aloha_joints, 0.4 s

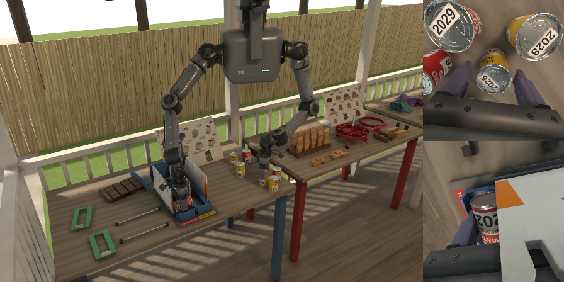R joints 41 43 -74 50 -52 -12 -27, 443 -445 873, 0 1 -100, -92 -40 0, 53. L joints 6 19 -59 89 -46 -69 -17, 227 41 873, 0 -1 -100, 86 -51 0, 74. Torso joints 690. Base. Camera 1746 -396 1872, -89 8 -44, 11 99 -4
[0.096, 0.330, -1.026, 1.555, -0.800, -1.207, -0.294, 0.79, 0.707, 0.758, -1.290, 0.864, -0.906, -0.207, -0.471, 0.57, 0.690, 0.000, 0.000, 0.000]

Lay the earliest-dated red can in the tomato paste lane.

[0.096, 0.329, -1.027, 1.555, -0.799, -1.207, -0.294, 0.45, 0.704, 0.719, -1.301, 0.792, -0.880, -0.187, -0.500, 0.73, 0.690, 0.000, 0.000, 0.000]
